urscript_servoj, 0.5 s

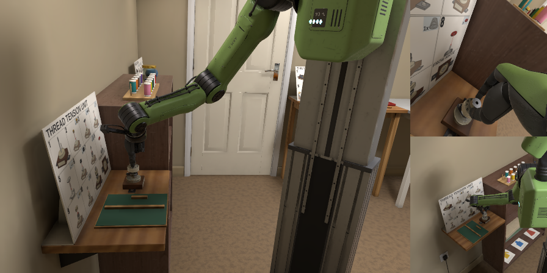R joints 0 34 80 -105 123, 310 -503 92, -4 -6 -100, -64 -76 7, 9, tips 16 31 124, 15 66 126, 7 45 62, -10 43 56. Torso joints 883. Base. Camera 849 270 516, -72 -61 -34, -66 75 4
servoj([-0.0022, 0.5915, 1.4001, -1.8278, 2.1413])
rq_move(231)
set_thumb([0.016, 0.031, 0.124])
set_index([0.015, 0.066, 0.126])
set_middle([0.007, 0.045, 0.062])
set_ring([-0.010, 0.043, 0.056])
set_torso([0.883])
set_base([0.000, 0.000, 0.0000])

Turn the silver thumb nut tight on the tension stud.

servoj([-0.0022, 0.5922, 1.3982, -1.8250, 2.1403])
rq_move(205)
set_thumb([0.016, 0.024, 0.124])
set_index([0.015, 0.070, 0.126])
set_middle([0.006, 0.044, 0.071])
set_ring([-0.010, 0.040, 0.065])
set_base([0.000, 0.000, -0.0004])
